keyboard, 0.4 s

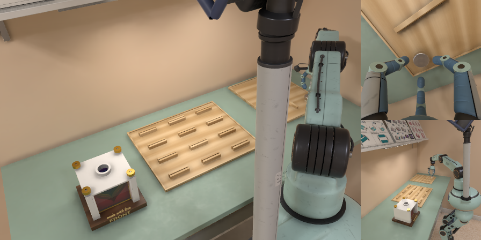R 574 805 1201, 0 100 0, 49 0 87, 57, tips 0 -36 147, 32 18 146, -32 18 146. Base. Camera 876, -2 62 78, 100 4 0

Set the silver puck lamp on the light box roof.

> f4
